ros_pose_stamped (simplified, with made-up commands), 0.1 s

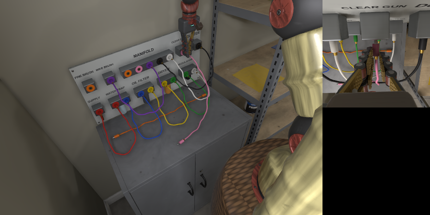R 780 -103 299, 8 1 -100, 16 -99 0, 12. Base. Camera -45 309 781, 71 -19 -68, -36 -93 -11
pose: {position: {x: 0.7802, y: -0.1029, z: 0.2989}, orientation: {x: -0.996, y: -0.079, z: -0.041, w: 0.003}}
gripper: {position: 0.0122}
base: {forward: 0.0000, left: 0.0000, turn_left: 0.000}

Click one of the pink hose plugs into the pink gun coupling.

pose: {position: {x: 0.7912, y: -0.1018, z: 0.3007}, orientation: {x: -0.996, y: -0.079, z: -0.050, w: 0.005}}
gripper: {position: 0.0000}
base: {forward: 0.0001, left: 0.0000, turn_left: 0.000}
